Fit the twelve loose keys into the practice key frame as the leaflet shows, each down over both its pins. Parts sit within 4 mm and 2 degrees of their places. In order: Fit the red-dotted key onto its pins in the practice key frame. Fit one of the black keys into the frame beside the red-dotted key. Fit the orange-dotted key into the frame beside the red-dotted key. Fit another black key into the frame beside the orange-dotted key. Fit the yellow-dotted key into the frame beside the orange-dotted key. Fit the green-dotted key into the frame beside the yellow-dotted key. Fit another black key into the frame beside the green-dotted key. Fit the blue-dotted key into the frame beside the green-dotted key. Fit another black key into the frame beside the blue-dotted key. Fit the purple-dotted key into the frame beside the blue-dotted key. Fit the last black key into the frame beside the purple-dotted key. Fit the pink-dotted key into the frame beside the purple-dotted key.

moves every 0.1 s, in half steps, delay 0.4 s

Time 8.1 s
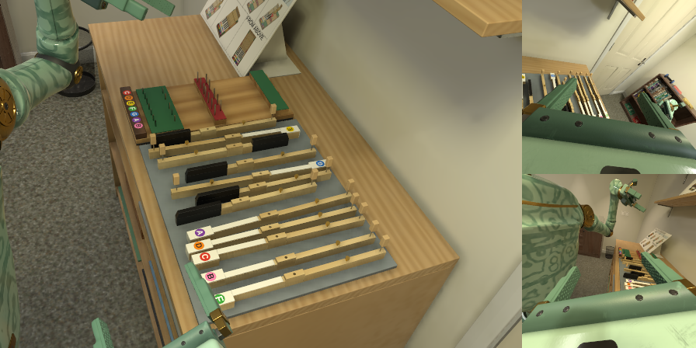C543 R478627330456507590582461543110e456673252 L467596439589530466478463410110e407649475

hold
B502498504
B508492514
B514486525
B518483531
L501500497 B517484529
R498498501 B512489521
L496498502
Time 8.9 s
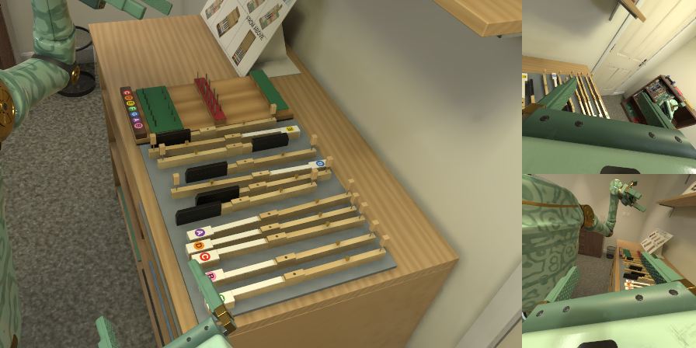C543 R481627331453507588580461546110e463673252 L466596440591530469481463409110e405649473

hold
hold
hold
hold
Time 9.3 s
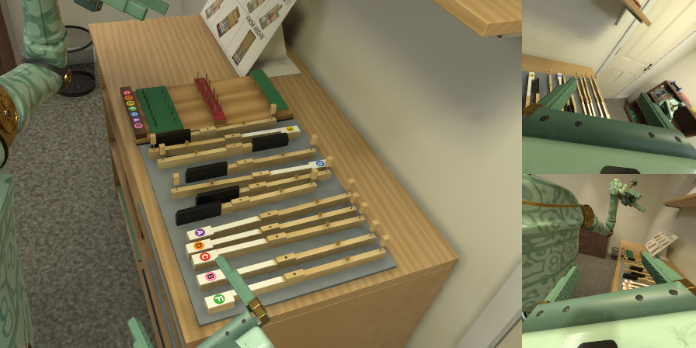C543 R487627333448507585577461551110e473673253 L465596440592530475487463408110e402649470

hold
hold
R500502500 L500502500
R502514499e504502478 L502514499e498512501
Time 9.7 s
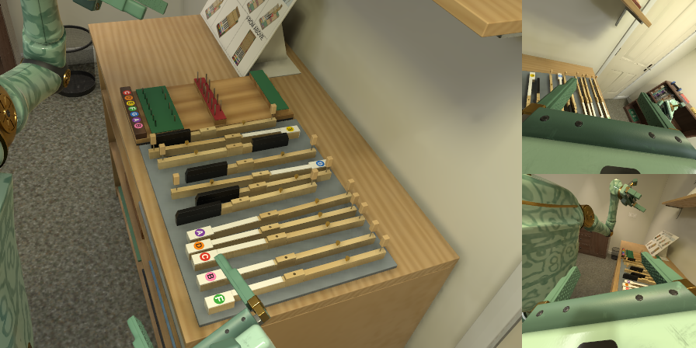C543 R487627333448507585577461550110e473673253 L465596440592530475487463408110e403649470

R502532499e511510461 L503532501e496528502
R502546499e513524460 L504546500499500503500e501544502
R503552501501500502500e509532466 L504552500e504550498
R500550500e509534473 L500550500500500500500e504552498
R497544499e510534477 L496544500e504548500
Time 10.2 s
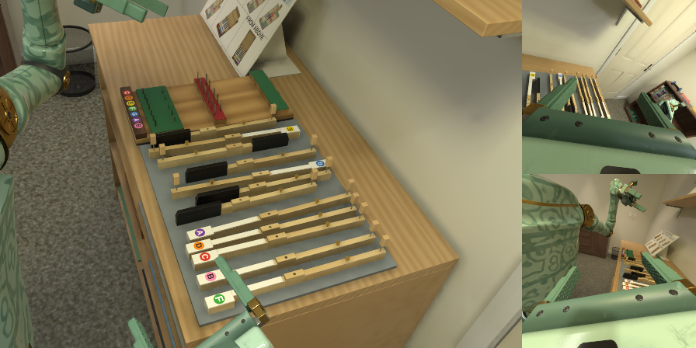C543 R487629333448507585577461550110e473673251 L465598440592530475487463408110e402651470

R495532498e516530483 L495532498e507536505
R495514498499500498500e516518487 L495514498e505518506
Re510504493 L495500498501500497500
R497496499
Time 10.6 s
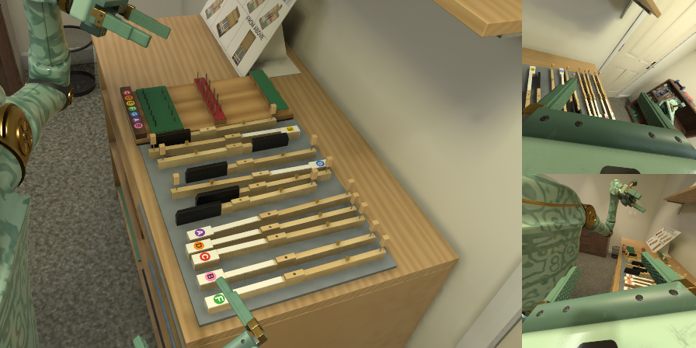C543 R487641333448506585578462550110e476681243 L466610440592530475487463408110e403663470

hold
hold
hold
L500500500
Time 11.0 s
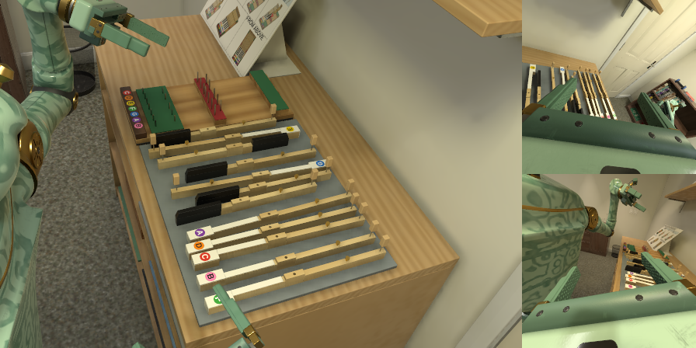C543 R486643333448507585577461550110e478683241 L465611440592529475487463408110e404665470

L503498501501502502500
L510496502501504502500
L520494503501508502500
L527494504502510504500e514488506
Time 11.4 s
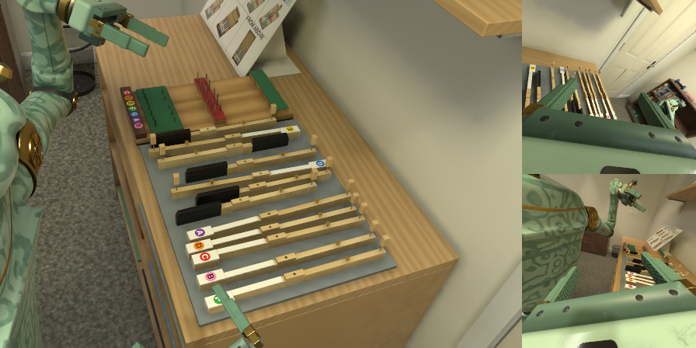C543 R487643333448507585577461550110e478683241 L465612440592529475487463408110e404665470

L534494505503510505500e520482508
L541494506503512505500e515480508
L549496508501512506500e515476508
L556500512502512508500e520474508
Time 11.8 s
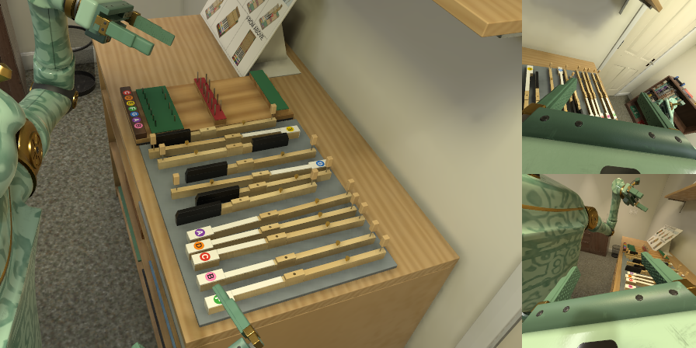C543 R487643333448507585577461550110e478683241 L468611441591531471484463408110e404664471

L563504517505510509500e520470508
L567510522505508509500e517468507
L571516529505506509500e513466507
L573526537505504511500e510464506
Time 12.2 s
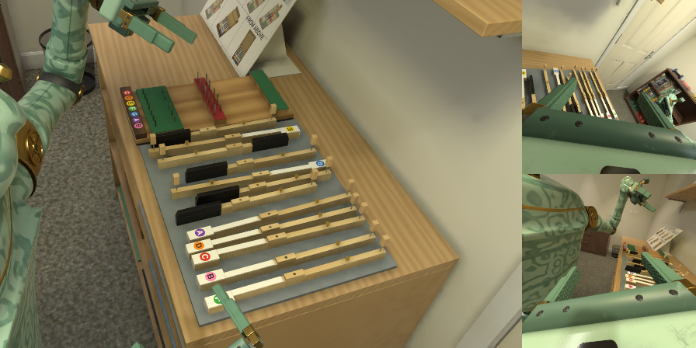C543 R487643333448507585577461550110e478683241 L479610443585537463477464410110e409658473

L572534548506500512500e507462505
L567542560507494514500e505464504
L561552574509490513500e502464504
L552560588510488515500e495464503
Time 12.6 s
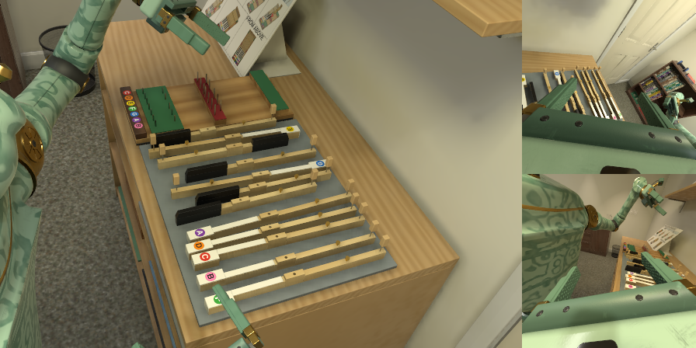C543 R487643333448507585577462550110e478683241 L494614448580545460475465410110e411650475

L539566602512484514500e492466502
L523570614512480514500e485470501
L507574622514478515500e483472502
L488574630514476515500
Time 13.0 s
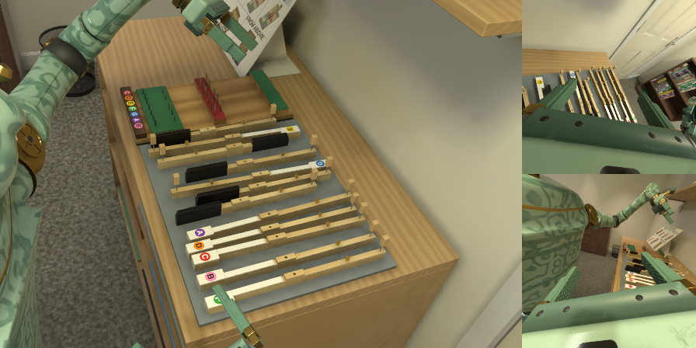C543 R487643333448507585577462550110e478683241 L507624463576555467483468407110e411642475

Re501500502 L470572635514474515500e477474498
L454572634515474517500e477480498
L440566632517474516500e474482498
L428562623515476517500e473484496
